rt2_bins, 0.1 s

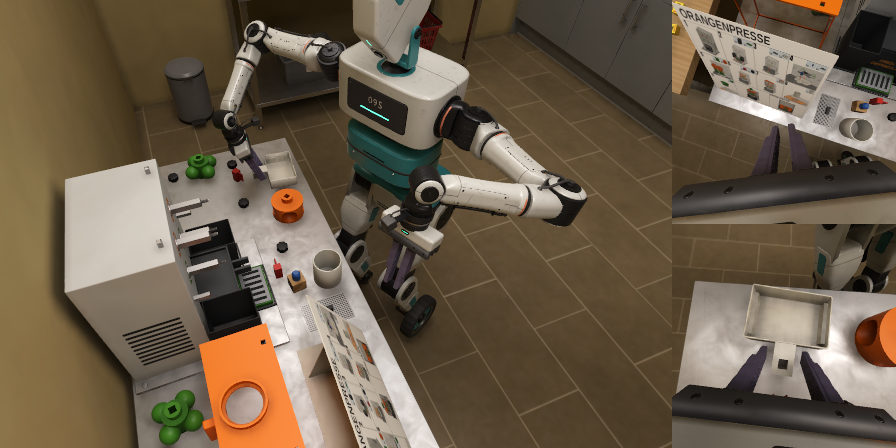R 244 -438 34, -30 18 -94, 52 86 0, 62. L 459 328 316, 26 1 -97, 1 -100 -1, 17. Base. Camera 987 642 1190, -48 -45 -75, -68 73 0

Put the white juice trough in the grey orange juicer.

0 128 128 128 128 128 128 131 128 128 128 128 128 128 221 128 128 128
